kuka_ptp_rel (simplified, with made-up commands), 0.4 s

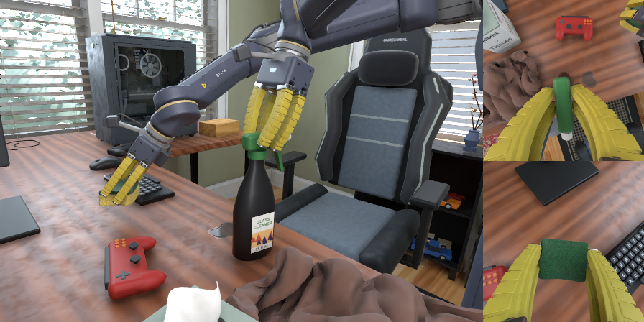R joints 72 38 -100 71 -151 58 60, 795 -367 81, 56 -18 -81, -30 -95 0, 74. L joints 89 -7 -102 93 103 -105 150, 530 -160 225, 33 9 -94, 24 -97 0, 24. Camera 729 346 355, -29 -91 -29, -95 30 3

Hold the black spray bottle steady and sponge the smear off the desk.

R: PTP_REL {A1 -0.17, A2 7.18, A3 -1.33, A4 13.93, A5 -0.74, A6 -5.57, A7 -6.54}
R: GRIP(72.1)
L: GRIP(16.0)
